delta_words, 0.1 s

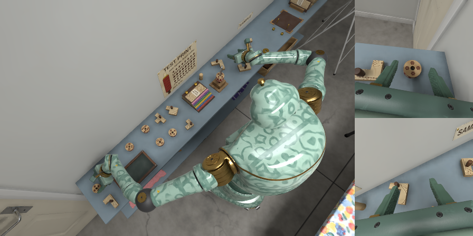R 264 1053 867, -37 61 70, 88 0 47, 67. L -538 1116 93, -61 65 -46, -60 1 80, 67. Base. Camera 1182, -8 92 39, 100 9 0

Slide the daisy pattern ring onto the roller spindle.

R right 0 L left 3 down 9 near 2 B500500500
